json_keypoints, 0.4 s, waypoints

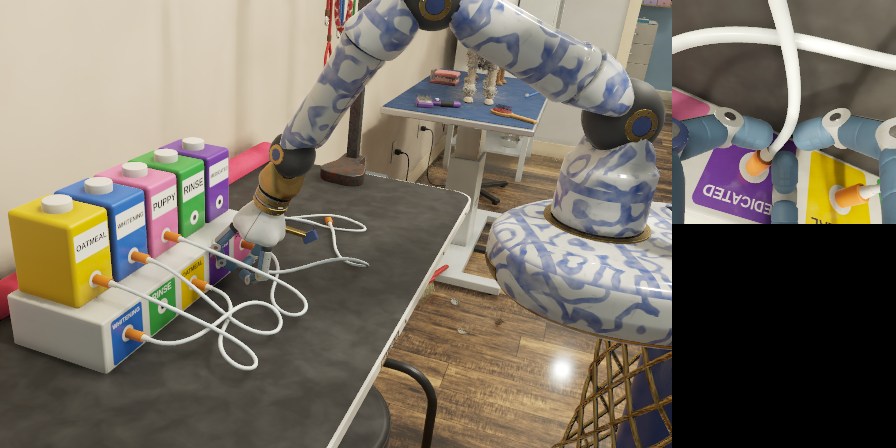R 627 -105 34, 34 -13 -93, 41 91 2, 15, tips 0 -17 132, 13 8 132, -13 8 132. Base. Camera 528 910 582, -6 -91 -40, -100 4 7
{"arm": {"points": [585.2, -88.4, 145.7, 619.3, -120.7, 33.9, 633.8, -88.4, 34.6], "thumb": [0.0, -16.8, 132.1], "index": [13.2, 7.7, 132.0], "middle": [-12.6, 8.0, 132.0]}, "base": [0.0, 0.0, 0.000]}

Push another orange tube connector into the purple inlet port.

{"arm": {"points": [579.7, -85.2, 155.8, 612.4, -119.9, 43.8, 629.3, -83.1, 44.7], "thumb": [0.0, -18.8, 133.1], "index": [15.2, 9.4, 132.8], "middle": [-15.5, 9.0, 133.1]}, "base": [-0.3, 0.1, 0.000]}
